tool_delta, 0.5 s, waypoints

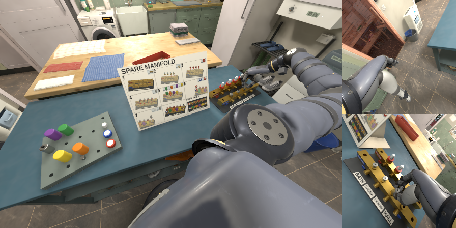R 453 439 557, 0 100 0, -80 -1 60, 9, tips 15 34 124, 25 58 126, 6 57 125, -10 43 56, -22 42 51. L -568 287 -297, 0 100 0, 96 0 -27, 96, tips 15 12 123, 21 -106 124, 4 -106 125, -12 -107 122, -28 -104 102. Base. Head -45 52. Camera 525, 0 79 61, 100 0 0

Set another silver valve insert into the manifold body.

R500496487500500500508t501497500i500505499m500505500r500500500l501500500 L501500499 B500500500
